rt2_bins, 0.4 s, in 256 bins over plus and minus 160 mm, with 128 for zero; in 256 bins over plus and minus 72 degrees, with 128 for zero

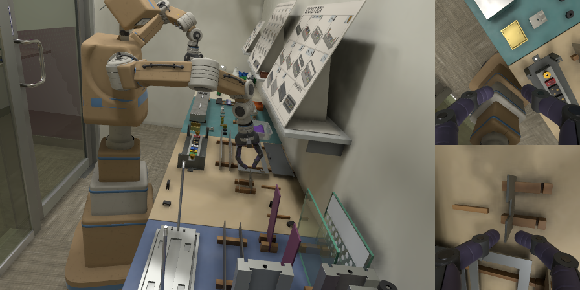R 513 -361 95, 24 -7 -97, -94 24 -25, 17, tips 0 -17 146, 0 16 146. L 350 234 281, -1 0 -100, 70 -71 -1, 32, tips 0 24 146, 0 -24 147. Base. Camera 76 -1330 627, 26 88 -40, 96 -24 12

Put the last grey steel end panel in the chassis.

0 131 127 114 128 128 127 221 128 128 128 128 128 128 128 128 128 128 128 128 190 128 128 128 128 128 128 128 128 128
